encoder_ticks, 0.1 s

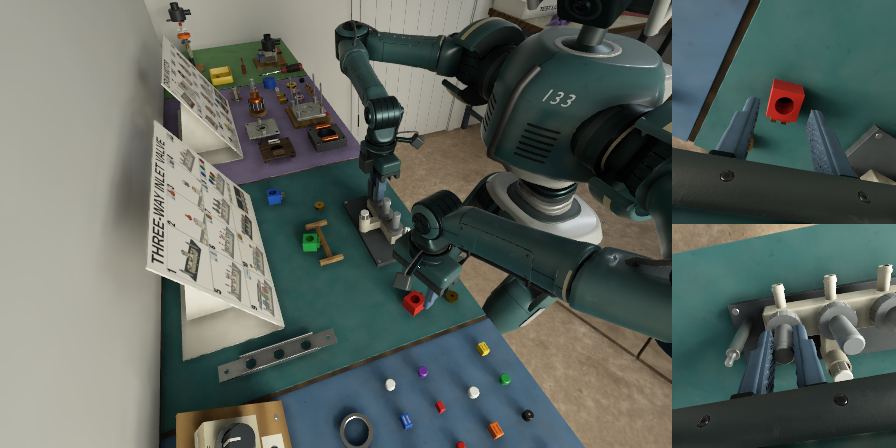R joints 94 44 -100 128 -93 82 81, 335 -137 71, 0 0 -100, -5 100 0, 18. L joints 103 41 -114 119 -89 71 -85, 379 146 54, 0 0 -100, 32 -95 0, 45. Torso joints 397. Base. Camera 636 442 617, -22 -67 -71, -94 34 -3
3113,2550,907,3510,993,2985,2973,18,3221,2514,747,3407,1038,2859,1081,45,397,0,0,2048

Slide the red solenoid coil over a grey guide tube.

3115,2549,903,3510,993,2981,3149,10,3220,2514,746,3407,1037,2858,1081,45,397,0,0,2048
